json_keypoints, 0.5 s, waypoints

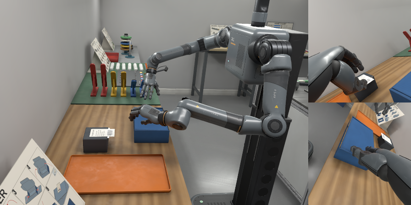R 494 -340 115, 1 -4 -100, 30 95 -4, 47, tips 72 87 86, 33 143 96, 6 157 97, -22 148 93. L 589 133 175, 42 -55 -72, -73 26 -63, 25, tips 17 -28 122, 25 -67 124, 6 -72 124, -15 -74 121. Base. Camera 665 1212 693, -12 -92 -37, -99 10 5
{"right": {"points": [493.2, -335.4, 234.7, 483.9, -372.2, 116.1, 503.9, -308.4, 113.6], "thumb": [71.6, 86.6, 86.2], "index": [33.4, 143.3, 96.1], "middle": [5.6, 156.7, 97.0], "ring": [-22.3, 147.6, 93.1]}, "left": {"points": [538.8, 199.4, 261.7, 572.4, 139.0, 161.0, 605.7, 127.1, 189.4], "thumb": [17.3, -27.9, 122.5], "index": [25.4, -67.2, 123.9], "middle": [5.6, -72.3, 124.2], "ring": [-15.0, -73.7, 121.4]}, "base": [0.0, 0.0, 0.000]}

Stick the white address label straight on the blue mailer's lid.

{"right": {"points": [493.2, -335.6, 234.5, 483.9, -372.2, 115.8, 504.2, -308.7, 113.4], "thumb": [71.4, 86.8, 86.1], "index": [33.7, 145.5, 92.3], "middle": [5.6, 156.4, 97.5], "ring": [-22.0, 147.5, 93.0]}, "left": {"points": [591.0, 145.1, 243.2, 634.6, 79.3, 148.6, 677.5, 79.5, 184.9], "thumb": [16.8, -20.2, 123.3], "index": [25.7, -73.3, 124.5], "ring": [-15.4, -73.6, 121.4]}}
